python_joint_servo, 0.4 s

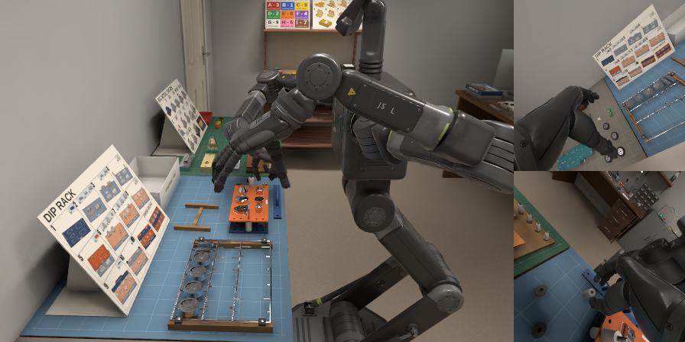R joints 87 41 -107 110 109 -95 -128, 292 -201 61, 0 0 -100, -97 -26 0, 30, tips 15 25 125, 24 69 125, 7 70 126, -10 41 66, -21 39 60. L joints 64 113 -35 116 106 -74 12, 304 473 370, 0 0 -100, -100 0 0, 96, tips 15 12 123, 21 -106 124, 4 -106 125, -13 -107 122, -28 -104 102. Torso joints 301. Base. Camera 274 1121 687, 3 -91 -42, -100 -4 0
right.servo_j([1.514, 0.719, -1.864, 1.916, 1.903, -1.655, -2.229])
right.gripper.move(0.030)
right.move_thumb(0.015, 0.025, 0.125)
right.move_index(0.024, 0.069, 0.125)
right.move_middle(0.007, 0.070, 0.126)
right.move_ring(-0.010, 0.041, 0.066)
right.move_little(-0.021, 0.039, 0.060)
left.servo_j([1.121, 1.977, -0.603, 2.021, 1.853, -1.300, 0.209])
left.gripper.move(0.096)
left.move_thumb(0.015, 0.012, 0.123)
left.move_index(0.021, -0.106, 0.124)
left.move_middle(0.004, -0.106, 0.125)
left.move_ring(-0.013, -0.107, 0.122)
left.move_little(-0.028, -0.104, 0.102)
torso.move(0.301)
base.move(0.000, 0.000, 0.000)

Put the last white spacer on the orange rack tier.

right.servo_j([1.459, 0.706, -1.882, 1.882, 1.849, -1.620, -2.250])
right.gripper.move(0.026)
right.move_thumb(0.015, 0.029, 0.125)
right.move_index(0.024, 0.066, 0.125)
right.move_middle(0.007, 0.066, 0.126)
